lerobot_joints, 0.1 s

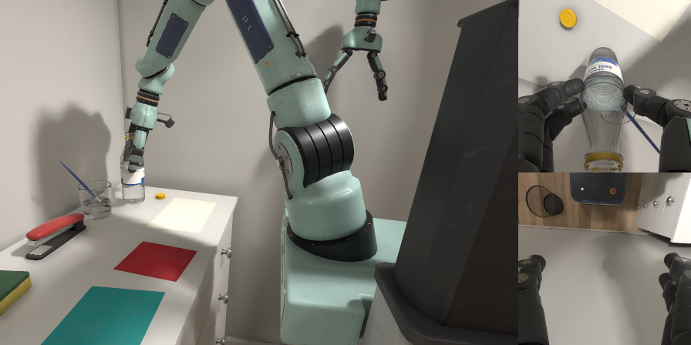R joints -44 28 5 80 -50 107 -72, 444 78 1258, 0 0 -100, 0 100 0, 152, tips 0 -92 177, 15 90 178, -15 90 178. L joints 26 12 -32 106 -39 51 -22, 295 709 999, -12 21 -97, -87 -50 0, 50, tips 0 36 176, 15 -36 178, -15 -36 178. Torso joints 531. Camera -444 293 1237, 95 5 -29, 8 -99 9
{"right_j1.pos": -44.1, "right_j2.pos": 27.7, "right_j3.pos": 5.3, "right_j4.pos": 79.7, "right_j5.pos": -49.5, "right_j6.pos": 107.2, "right_j7.pos": -72.4, "right_grip.pos": 100, "right_thumb_x.pos": 0.0, "right_thumb_y.pos": -91.8, "right_thumb_z.pos": 176.7, "right_index_x.pos": 15.2, "right_index_y.pos": 90.1, "right_index_z.pos": 178.2, "right_middle_x.pos": -15.2, "right_middle_y.pos": 90.1, "right_middle_z.pos": 178.2, "left_j1.pos": 25.6, "left_j2.pos": 11.8, "left_j3.pos": -31.5, "left_j4.pos": 105.7, "left_j5.pos": -39.3, "left_j6.pos": 51.2, "left_j7.pos": -22.1, "left_grip.pos": 33, "left_thumb_x.pos": 0.0, "left_thumb_y.pos": 36.5, "left_thumb_z.pos": 176.2, "left_index_x.pos": 15.2, "left_index_y.pos": -36.1, "left_index_z.pos": 177.8, "left_middle_x.pos": -15.2, "left_middle_y.pos": -36.5, "left_middle_z.pos": 177.7, "t1.pos": 531.5}

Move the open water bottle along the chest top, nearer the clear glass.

{"right_j1.pos": -44.1, "right_j2.pos": 27.6, "right_j3.pos": 5.3, "right_j4.pos": 79.8, "right_j5.pos": -49.5, "right_j6.pos": 107.1, "right_j7.pos": -72.4, "right_grip.pos": 100, "right_thumb_x.pos": 0.0, "right_thumb_y.pos": -91.7, "right_thumb_z.pos": 176.7, "right_index_x.pos": 15.2, "right_index_y.pos": 90.1, "right_index_z.pos": 178.2, "right_middle_x.pos": -15.2, "right_middle_y.pos": 90.1, "right_middle_z.pos": 178.2, "left_j1.pos": 23.7, "left_j2.pos": 7.2, "left_j3.pos": -32.5, "left_j4.pos": 112.5, "left_j5.pos": -43.2, "left_j6.pos": 49.4, "left_j7.pos": -17.9, "left_grip.pos": 23, "left_thumb_x.pos": 0.0, "left_thumb_y.pos": 21.7, "left_thumb_z.pos": 172.2, "left_index_x.pos": 15.2, "left_index_y.pos": -23.4, "left_index_z.pos": 175.1, "left_middle_x.pos": -15.2, "left_middle_y.pos": -23.8, "left_middle_z.pos": 174.9, "t1.pos": 531.6}
